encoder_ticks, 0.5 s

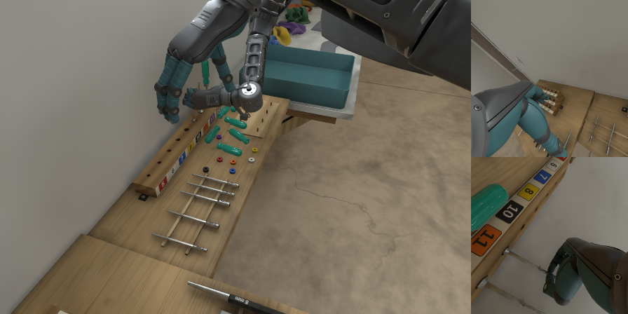R joints -33 51 -26 123 -61 -94 27, 285 -467 141, 2 -99 -13, 100 2 1, 0, tips 17 37 106, 19 53 108, 7 45 63, -10 43 55. L joints 91 23 -78 108 58 -96 79, 514 -7 422, 0 0 -100, -100 0 0, 96, tips 15 12 123, 21 -106 124, 4 -106 125, -13 -107 122. Torso joints 616. Base. Camera 733 369 667, -46 -60 -65, -79 61 0
1667,2634,1750,3450,1360,975,2355,0,17,37,106,19,53,108,7,45,63,-10,43,55,3085,2311,1163,3272,2706,951,2947,96,15,12,123,21,-106,124,4,-106,125,-13,-107,122,616,0,0,2048

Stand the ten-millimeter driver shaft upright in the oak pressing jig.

1667,2634,1750,3450,1359,975,2355,6,17,33,106,18,61,108,6,45,69,-10,42,60,3085,2311,1163,3272,2706,951,2947,96,15,12,123,21,-106,124,4,-106,125,-13,-107,122,617,0,0,2048
